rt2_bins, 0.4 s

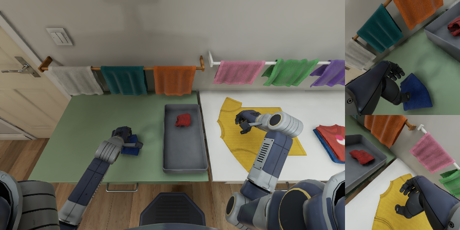R 443 -324 973, 0 0 -100, 100 9 0, 37, tips 15 21 124, 21 73 125, 4 73 125, -13 73 122, -28 76 109. L 420 226 882, 12 1 -99, -99 -11 -12, 49, tips 15 -15 124, 22 -79 125, 4 -79 125, -13 -79 122, -28 -82 109. Base. Head 0 55. Camera 104 0 1558, 57 0 -82, 0 -100 0

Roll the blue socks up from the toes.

0 128 128 128 128 128 128 156 128 128 128 128 128 128 128 128 128 128 128 128 128 128 128 130 129 128 127 136 126 96 128 132 128 127 124 128 128 123 128 129 124 128 128 125 128 128 128 128 128 128
